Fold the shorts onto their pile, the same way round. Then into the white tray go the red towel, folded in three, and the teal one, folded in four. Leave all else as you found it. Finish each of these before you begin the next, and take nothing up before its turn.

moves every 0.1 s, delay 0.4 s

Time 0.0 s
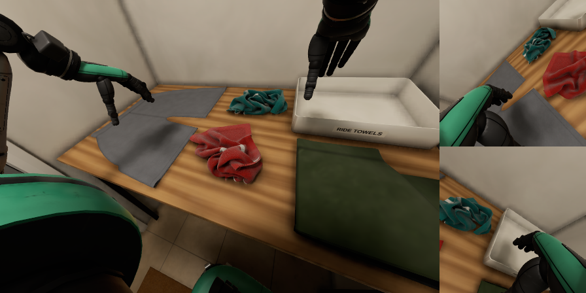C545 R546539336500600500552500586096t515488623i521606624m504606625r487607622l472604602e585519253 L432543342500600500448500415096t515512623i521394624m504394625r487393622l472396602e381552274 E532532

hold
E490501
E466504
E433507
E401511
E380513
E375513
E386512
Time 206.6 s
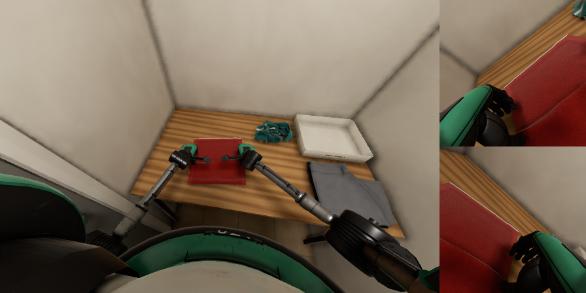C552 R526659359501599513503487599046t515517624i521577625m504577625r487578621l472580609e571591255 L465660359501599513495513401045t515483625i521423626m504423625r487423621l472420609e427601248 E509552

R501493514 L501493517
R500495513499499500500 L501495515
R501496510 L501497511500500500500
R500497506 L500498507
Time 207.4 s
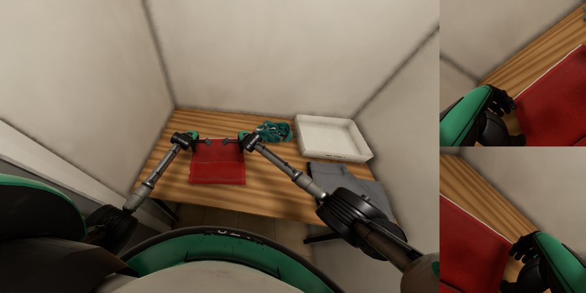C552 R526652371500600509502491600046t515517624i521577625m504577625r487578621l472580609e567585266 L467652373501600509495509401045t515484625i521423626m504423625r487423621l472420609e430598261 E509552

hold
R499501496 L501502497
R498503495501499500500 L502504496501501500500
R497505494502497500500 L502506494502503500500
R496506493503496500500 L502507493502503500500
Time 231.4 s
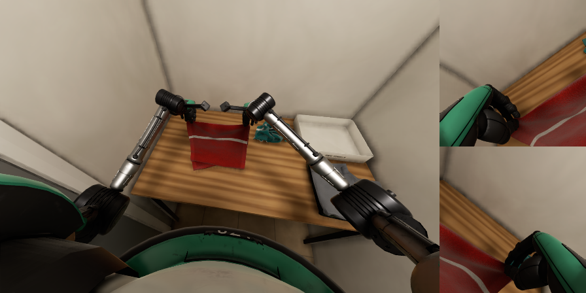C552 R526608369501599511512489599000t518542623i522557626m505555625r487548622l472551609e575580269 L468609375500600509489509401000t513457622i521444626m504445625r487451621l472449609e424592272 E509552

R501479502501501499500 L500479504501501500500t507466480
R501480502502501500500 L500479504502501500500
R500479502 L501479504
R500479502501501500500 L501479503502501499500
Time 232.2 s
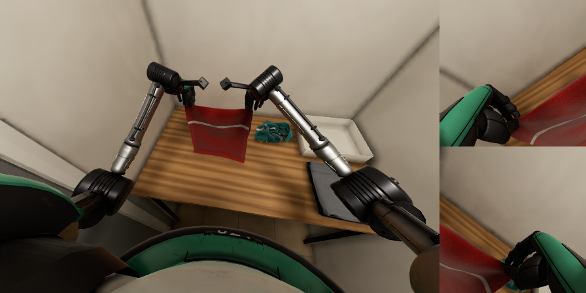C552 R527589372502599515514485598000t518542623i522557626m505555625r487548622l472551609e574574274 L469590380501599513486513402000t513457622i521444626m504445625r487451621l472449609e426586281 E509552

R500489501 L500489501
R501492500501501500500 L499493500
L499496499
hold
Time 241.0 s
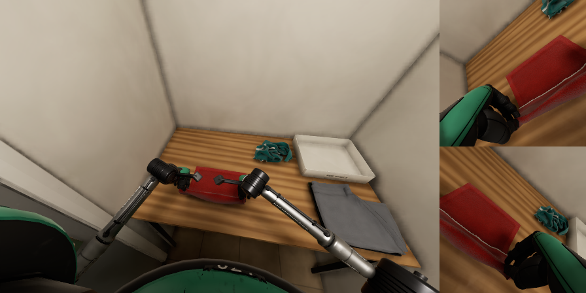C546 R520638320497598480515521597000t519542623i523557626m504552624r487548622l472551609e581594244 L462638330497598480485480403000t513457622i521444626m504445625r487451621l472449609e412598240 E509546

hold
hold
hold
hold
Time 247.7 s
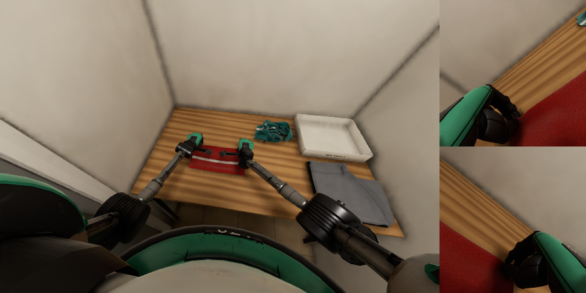C553 R529666374506595530517469594000t518544623i522558626m504552625r487548622l472551609e556589264 L470666385505595530483531406000t513456622i521444626m504445625r487451621l472449609e437596268 E509552

hold
hold
R500496497
R500496498 L500499498
R500496498501500500500
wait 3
R499494497499500501500t502531482i497477489m501491495r500501500l500501500 L500499497499500500500t506469483i498522490m500511495r500499500
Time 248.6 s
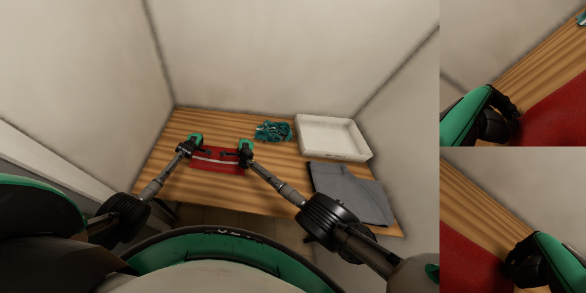C553 R529666374506595530517469594000t518544623i522558626m504552625r487548622l472551609e556589264 L470666385505595530483531406000t513456622i521444626m504445625r487451621l472449609e437596268 E509552

R498493498497500501500t499517492i498485494m501496498r500504500l500504500 L500499497497500500500t504483493i499513495m500506497r500496500l500496500
R498493498496499501500t497495500i498500498m500507500r500511500l500510500 L500498498495500500500t502505501i499499499m500496500r500489500l500490500
R497493498496499502500t496493502i498499499m500505501r500508500l499507500 L500498498495500500500t502507502m501498500r500492500l500493500
R498493498496499502500t496486502i499505499m500510501r501509500l500509500 L500497498496499500500t502515502i499494499m500493500r500491500l500491500
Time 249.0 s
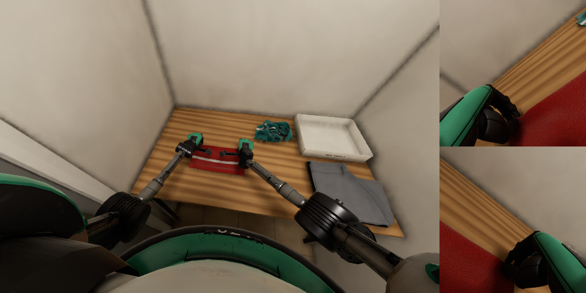C553 R529666375506595530517469594000t518544623i522558626m504552625r487548622l472551609e555588264 L470666385505595530483530406000t513456622i521443626m504445625r487451621l472449609e437596268 E509552

R497493498496499502500t497483501i500509500m500511501r500509500l500508500e488483521 L501498497496499500500t501517502i499490500m500491500r500491500l500492500
R497493497t500490500i500507500m500507500l500508500 L501498497497500500500t500510501i500492501m500493500l500492500
Rt501497500l501505500 Lt500503500i500497501
Rt501501500 Lt500499500
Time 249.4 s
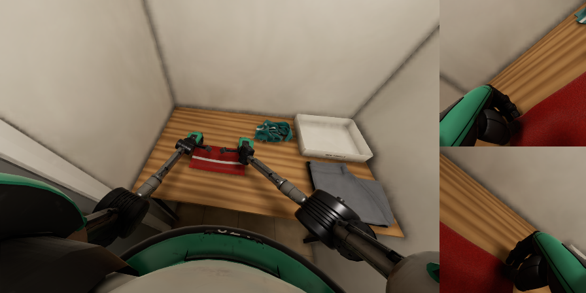C553 R528665375504597524517476596004t516539624i521558625m504558625r487558622l472559609e556588265 L470666385505597524483524404004t515462624i521442625m504442625r487442621l472440609e436595271 E509552

Li500501500
Lt500499500
hold
hold
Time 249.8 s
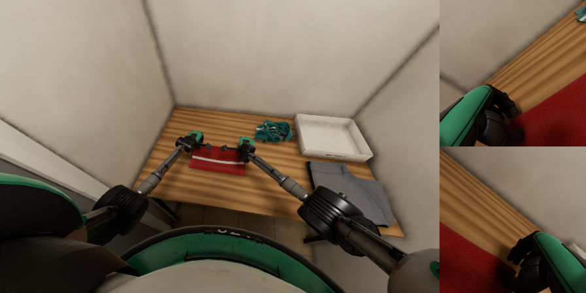C553 R529665375503598520517479596024t515527624i521566625m504566625r487566622l473568609e557586267 L470665385504598521483521404024t515473625i521434626m504434625r487434621l472432609e436594272 E509552

R496492497500499501500t500499500i500502500m500502500r500502500l500502500 L501497496499500500500t500501500i500498500m500498500r500498500l501498500
R496489497499499501500t500497500i500503500m500503500r500503500l500503500 L500494496499501501500t500502500
R497486497498500501500t500495500i500505500m500505500r500505500l500505500 L500490496498501501500t500505500i500495500m500495500r500495500l500495500
R498485496497500500500t500498500i500502500m500502500r500502500l500502500 L500487496497501501500t500501500i500499500m500499500r500499500l500499500
R497486495497499500500t500494500i500506500m500506500r500506500l500506500 L500487495496502501500t500506500i500494500m500494500r500494500l500494500
R497488494497499501500t500498500i500502500m500502500r500503500l500502500 L500490494496503501500t500501500i500499500m500499500r500499500l500499500
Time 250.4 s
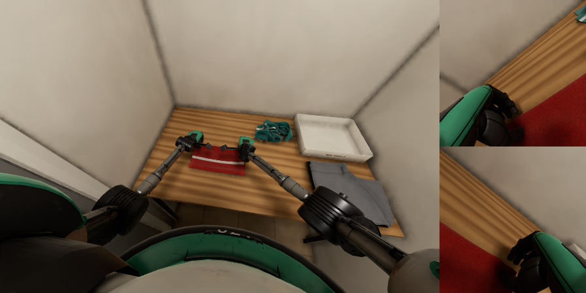C553 R528664375503598520517480597025t515527624i521567625m504567625r487567622l473569609e557586267 L470665385504598520483520404025t515473625i521433626m504433625r487432621l473430609e436594272 E509552

R496492493496500501500t500493500i500507500m500507500r500507500l500507500 L500493492496503501500t500506500i500494500m500494500r500494500l500494500
R496495491496500501500t500498500i500502500m500502500r500502500l500502500 L500496491497503501500t500501500i500499500m500499500r500499500l500499500
R495496490497499501500t500493500i500506500m500506500r501506500l500506500 L501499489497503500500t500506500i500494500m500494500r500494500l500494500
R496498488498499500500t500498500i500502500m500501500r501502500l500501500 L500499488497504500500t500501500i500499500m500499500r500499500l500499500
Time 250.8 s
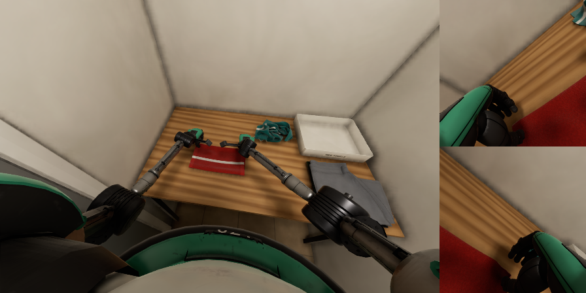C553 R528660374503599515517485597036t515522624i521572625m504573625r487573622l473575609e560586267 L470660384503599515480515403034t515478625i521428626m504428625r487428621l473426609e433594272 E509552

R495499486498499500500t500494500i500506500m500506500r500506500l500506500 L500498486497504501500t500506500i500494500m500495500r500495500l500495500e500492514
R494500484497499500500t500498500i500502500m500502500r500501500l500502500 L500499484498504501500t500501500i500499500m500499500r500499500l500499500
R494499484497499500500t500495500i500505500m500505500r500505500l500505500 L500500482498505500500t500506500i500494500m500494500r500494500l500494500
R493499483498499500500t500498500i500502500m500501500r500502500l500501500 L501500482498505500500t500501500i500499500m500499500r500499500l500499500
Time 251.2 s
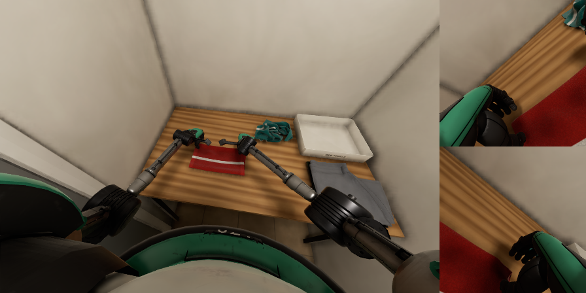C553 R526658371502599510516490598047t515516624i521578625m504578625r488578622l473580610e562586266 L471658381502599510476511404043t515482625i521424626m504424625r487423621l472421610e430594272 E509552

R493500483498499501500t500496500i500503500m500503500r500503500l500503500 L501499483498505500500t500506500i500495500m500495500r500495500l500495500
R493500484r500502500 L501500483498505500500
R495500487499499500500 L500500486499503500500
R497500490 L500501489500502500500
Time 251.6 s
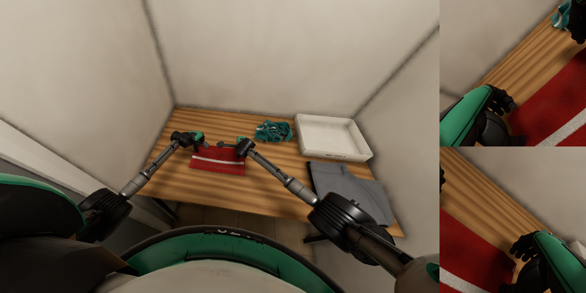C553 R523657365501600507515493599055t515512624i521582625m504582625r488583622l472585610e563588264 L471658375502600507469507405052t515486625i521419626m504419626r487419621l472416610e425594269 E509552

R499500494
hold
hold
hold
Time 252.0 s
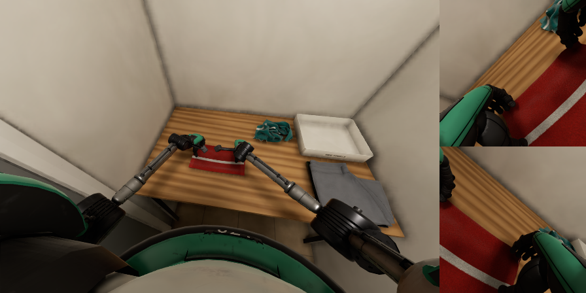C553 R521657360500600505514495599060t515509624i521584625m504584625r488585622l472587610e565590260 L471658369502600505463505407060t515491625i521416626m504416626r487416621l472413610e422594266 E509552

hold
R500501498 L499502497
R500504498 L499503497
R500506498 L500506497499500501500
R500508497 L500507497
R500509497 L500508497
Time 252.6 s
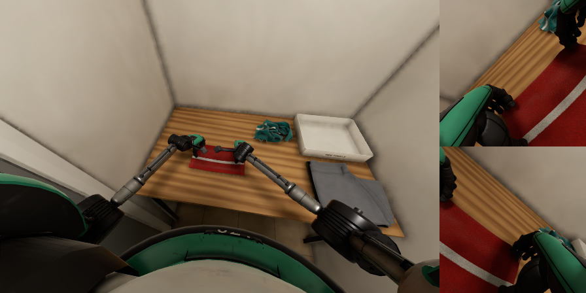C553 R520658359501600505514495599060t515509624i521584625m504584625r488585622l472587610e565590260 L471658368502600505463506407060t515491625i521416626m504416626r487415621l472413610e421594265 E509552

R501511497 L500510497
R501511497499500500500 L500511497499500500500
R500511497 L500510497
R500509498 L499509497
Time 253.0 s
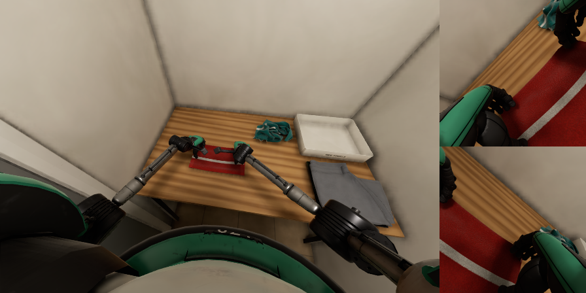C553 R520660359500600505514495599060t515509624i521584625m504584625r488585622l472587610e564590260 L471660368501600504463504407060t515491625i521416626m504416626r487415621l472413610e422594266 E509552

R500508497 L499508496
R500506497 L500506497
R500504497 L500504497
L500502497499500500500
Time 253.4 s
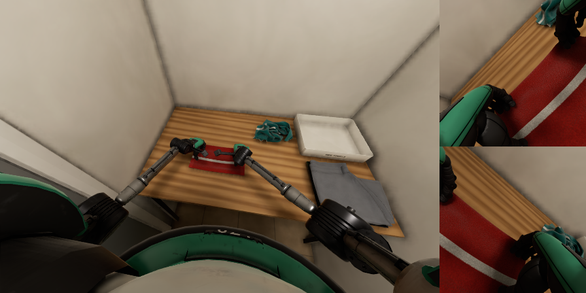C553 R520665359500600504514496599060t515509624i521584625m504584625r488585622l472587610e562590260 L471665368501600503463504407060t515491625i521416626m504416626r487415621l472413610e423594266 E509552

hold
L500500497500500500500
hold
hold
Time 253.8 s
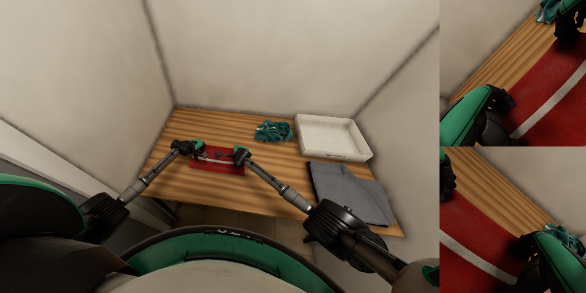C553 R520668359501600504514496599060t515509624i521584625m504584625r488585622l472587610e560590261 L471667368501600503463503407060t515491625i521416626m504416626r487415621l472413610e424595267 E509552

hold
R501501497
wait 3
R500500497 L500501497
R500502497 L500502497
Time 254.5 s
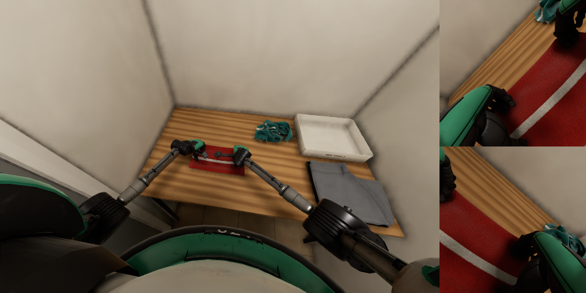C553 R520668359500600504514496599060t515509624i521584625m504584625r488585622l472587610e560590261 L471667368501600503463503407060t515491625i521416626m504416626r487415621l472413610e424595267 E509552

R500503497t501500500 L500503497
R501504497 L500504497
R501504497 L500504497
L500504497t500500499i500500499
L500504497
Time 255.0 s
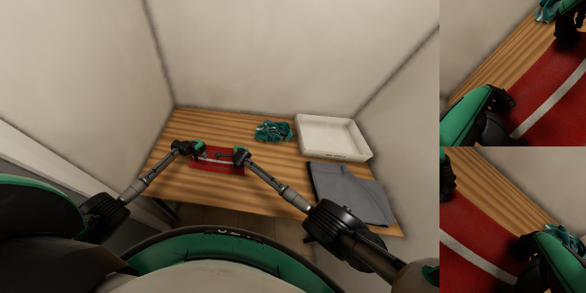C553 R520668359500600504514496599060t515509624i521584625m504584625r488585622l472587610e560590261 L471668368501600503463503407060t515491625i521416626m504416626r487415621l472413610e424595267 E509552

R501503497
Lt501500500
R501503497 L499504497
Rt501501500
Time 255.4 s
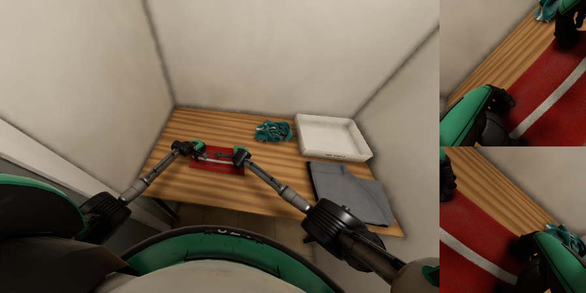C552 R520669360500600504514496599060t515509624i521584625m504584625r488585622l472587610e559590261 L471669368501600503463503407060t515491624i521416625m504416625r487415621l472413610e425595268 E509552

R501504497
Li501500501
L500504497
R501503497
L500505497
Ri500501500 Lt501499501m500499500
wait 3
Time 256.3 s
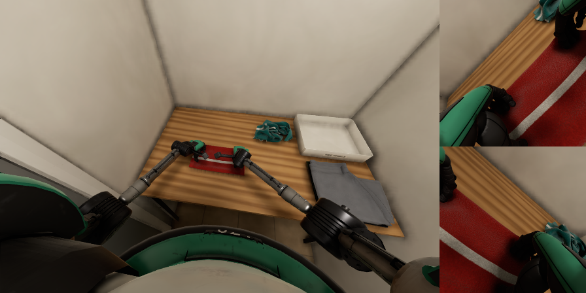C552 R520669360500600504514496599060t515509624i521584625m504584625r488585622l472587610e559590262 L471669368501600503463503407060t515491624i521416626m504416625r487415621l472413610e425595268 E509552

Rt501502500i500498500m500498500r500498500l500499500 Lt501498500i500502500m500501500r500502500l500501500
R501504498t501507500i500497500r500494500l500494500 Lt501492500i500503500m500502500r500505500l500506500
Rt501514499i500493500m500496499 L499504497t501482498i500508499m500505499
Rt501518498i500491499m500495499r500495500l500496499 Lt502474496i500513499m500507499r500504500
Rt501518498i500491499m500494499r500496500l500497499 Lt502478496i500513498m500508499r500505500l500504499
Rt501510499i500493500m500495500r500495500l500495500 Lt501490498m500508500r500508500l500507500
Rt500504500m500496500r500495500l500495500 L499504497t500499500i500505499r500508500l500507500
R501503496t500498501i500499500m500498501r500498500l500498500 L499504496t499505502i500501501m500501501r500503500l500503500
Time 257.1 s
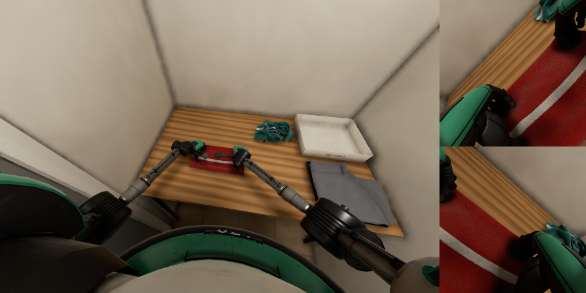C552 R520669360500600504514496599055t515513624i521582625m504583625r488581622l472582610e559590262 L471669368501600503463503407052t515486624i521419626m504418625r487419621l472418610e425595268 E509552

Rt500493501i500502500m500501501r500502500l500502500 Lt499512502i500496501m500497501r500496500l500497500
Rt499489501i500504500m500502500r500504500l500505500 L499504496t499516503i500493501m500494501r500493500l500493500
Rt499488501i500505500m500502500r500504500 Lt499516502i500492501r500494500
Rt499488501m500502500r500503500 Lt499513502i500493501m500495501r500496500
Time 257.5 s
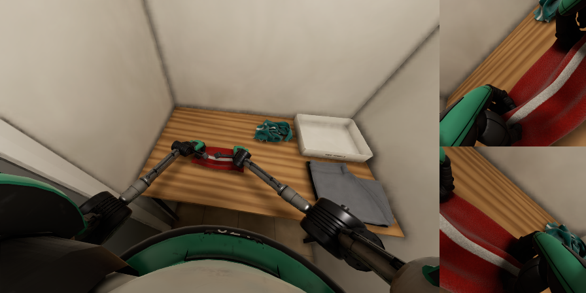C553 R520670360500600504514496599033t516527623i521574625m504576624r488575622l472576609e559590261 L471669368501600503463504407024t516467621i521429624m504427624r487427621l472425609e425595268 E509552

Rt500490501i500504501m500502501r500502500l500501500 Lt500511501
R501504497t500491501r500502500 Lt500509500i500496500r500499500
Rt500497501i500499501m500498501r500499500l500498500 Lt500505500i500499500m500501501r500502500l500502500
Rt501505500i500497500m500499500r500495500l500495500 Lt501496500i500502500m500501500r500505500l500504500
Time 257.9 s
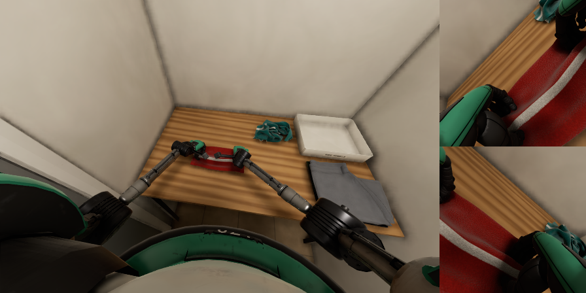C552 R520669360500600504514496599041t515521623i521576625m504578625r488578622l472580609e559590262 L471669368501600504463504407040t515479624i521424625m504423625r487422621l472420609e425595268 E509552

Rt501514498i500493499m500497499r500494500 Lt501486498i500507499m500503499r500506500l500505500
Rt502520497i500490498m500495499l500497500 L499504496t502478496i500511498m500505498
Rt502520496i500490498m500494499r500497500l500497500 Lt502472493i500514497m500507498
Ri500492498m500494499r500496500l500496500 Li500512498m500506500r500503500l500503500
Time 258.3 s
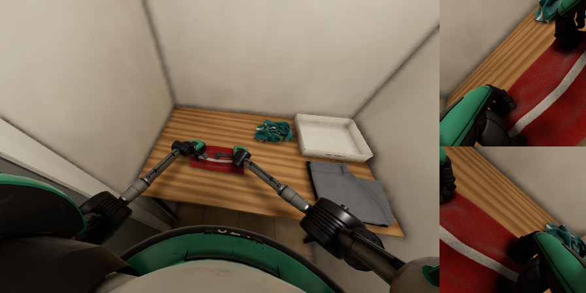C552 R520669360500600504514496599048t515516624i521579626m504579625r488579622l472580609e559590262 L471669368501600503463504407050t515486624i521421626m504421625r487421621l472420609e425595268 E509552

Rt500505500i500495500m500495500r500495500l500495500 L499504497t501491498i500507499m500505500r500505500l500505500
Rt500499501i500497500m500497500r500495500l500496500 Lt500500501i500504500m500503501r500505500l500506500
R502504496t499497501i500498500r500496500l500496500 L498504496t499503502i500503500r500505500l501505500
Rt499496501i500499500m500498500r500496500l500497500 Lt499505503i500502501r500504500
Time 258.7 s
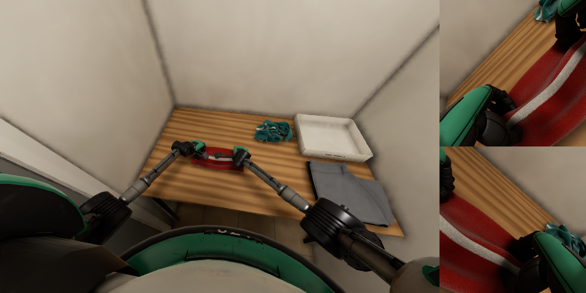C552 R520670360500600504514496599026t516532622i521571624m504574624r488573622l472575609e559590262 L472669368501600503463503407023t516466621i521431624m504426623r487427621l472425609e425595268 E509552

Rt499496501 L498505496t499505502i500501500l500502500
Rt499495502i500500501m500499501r500499500l500501500 Lt499506502i500500501m500500501r500501500l500500499
Rt499493502i500501501r500503500l500503500 Lt499509502i500498501m500499501r500497500l500497500
Rt499491502i500502501r500504499l500505500 Lt499511502i500496501r500496500l500495500
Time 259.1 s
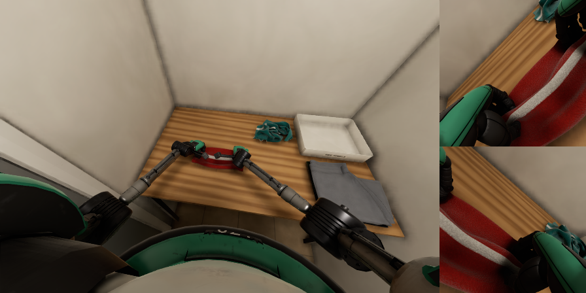C552 R520670360500600505514495599021t516534622i521569625m504571624r488568622l472570609e558590262 L472669368501600504463504407016t516463621i521433624m504430624r487432622l472431609e425595268 E509552

Ri500502500r500504499 Lt500510501r500496500
Rt499491501i500502500r500503500 Lt500509501i500496500m500499500
Rt499495501i501500500m500498500r500500501l500498500 Lt500506501i500498500m500501500r500501500l500501500
Rt500497501m500499500 Lt500503501i500499500m500500501r500502500l500502500
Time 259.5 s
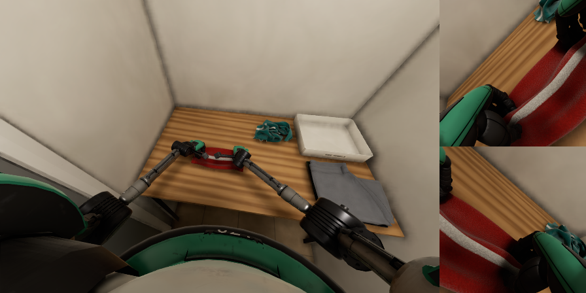C552 R520670360500600505514495599024t516531623i521568625m504571625r488568622l472570609e558590262 L472669369501600504463504407022t515469623i521433625m504431625r487432622l473430609e425595268 E509552

Rt500504500i500498500m500499500r500495500l500494500 L499505497t501495500i500503500m500501500r500506500l500506500
R501504495t501509498i499495499m500497499l500496500 Lt501487497i500507499m500503499
Rt501515496i499492498m500495499r500496500 Lt502479494i500510497m500505498
Rt502521493i500489497m500494498r500497500l500498500 Lt502476491i500513496m500507498r500503500l500502500
R502504497t502521492i500487496m500493498 Lt502478491i499514496m500507498
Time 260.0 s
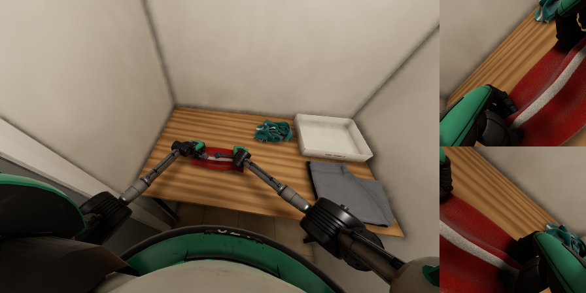C552 R520670360500600505514495599027t515527623i521568625m504570625r488570622l472571609e558590262 L472669368501600504463504407029t515475624i521432625m504430625r487431622l472429609e425595268 E509552

Rt502522491i500485496m500492498r500497500l500498500 L498504496t502478491i499515496m500507499r500502500l500502500
R502504496t503524489i499483495m500491498 Lt503476489i499517495m500508498r500502500l500502500
Rt503527487i499482494m501491497r500497500l500498500 Lt503475488i500518494m501509498r500503500l500503500
Rt503528486i499480493m501490497r500497499l500497500 Lt503474487i499519493m501510497r500504500l500503500
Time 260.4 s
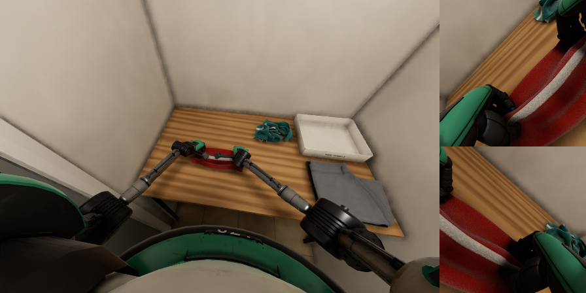C552 R520670360500600504514496599015t516537622i521565624m504567624r488565622l472567609e559590261 L472669368501600503463504407013t516463621i521437624m504434624r487436622l472434609e426595268 E509552

Rr500497499 L498505497r500504500l500503500
R502505496t504529484i499479492m500489496r500497500l500497500 L498506496t503472486i499520493m500510497
Rt504530484i498478492m500488496r500496500 Lt504470484i500521492m500510496r500503499l500502500
L498505496t504469484i500522492m500511496r500504499
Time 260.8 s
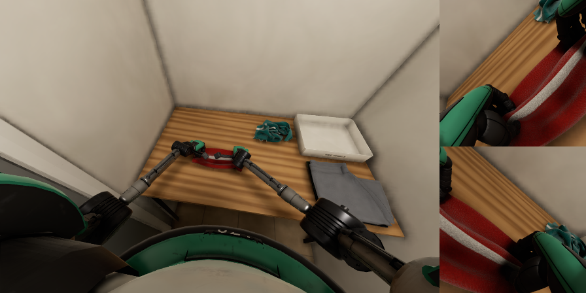C552 R520670360500600505514495599010t516540621i521564625m504565624r488563622l472565609e559590262 L472669368501600504462504407009t516461621i521438625m504436624r487438622l472437609e425595268 E509552

Rt504530483 Lt504469483i499523491l500502500
R502505496t504531483i499477492m501488496r500497499l500499500 Lm501512496
Ri500477491 Lt504468483i499524491r501504499l500502500
R503504496l501498500 Li502524491
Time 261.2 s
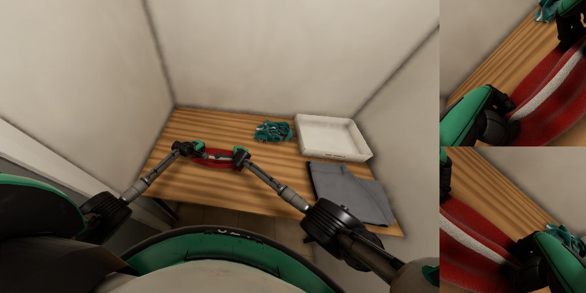C552 R520670360500600505514495599008t516541622i521564625m504564625r488560622l472561609e558590262 L472669369501600504462504407007t516460622i521438625m504437625r487440622l472440609e425595268 E509552

Rt505532482i500476491m501487495r500497500 Lt506467482m501512495
R502505496l500499500 Li503524490r500504500l501501500
L498505496t504466481m500512495l501501500
Rt503533482r500497499l500499500 Lm500512495r500504499l500501500
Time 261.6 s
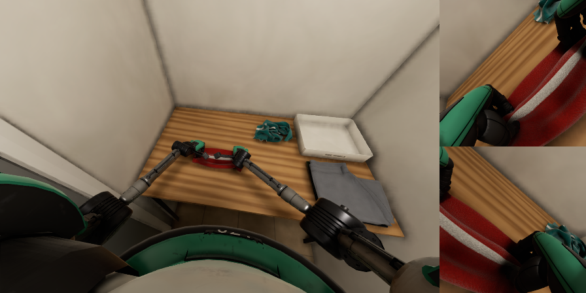C552 R520669360500600505514495599008t516540622i521563625m504563625r487559622l472560609e558590262 L472669368502600504462504407006t514460622i516439625m504439625r487442622l472442609e425595268 E509552

Ll500501500
Li494523490
Rt503533481i497476490 Ll500501500
Lm501512495
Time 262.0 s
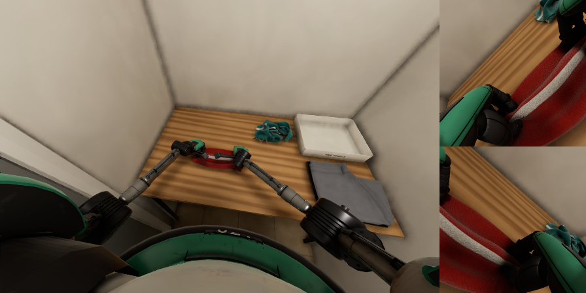C552 R520669360500600505514495599008t517540622i523562626m505563625r487558623l472558609e559590262 L471669369501600504463504407005t520461623i526440626m504440625r487444622l473444609e425595268 E509552

Li501525490
Rm499487495
Lt503465480i501525489r500502500
Ll500501500
R501504496t503534481 L499505496
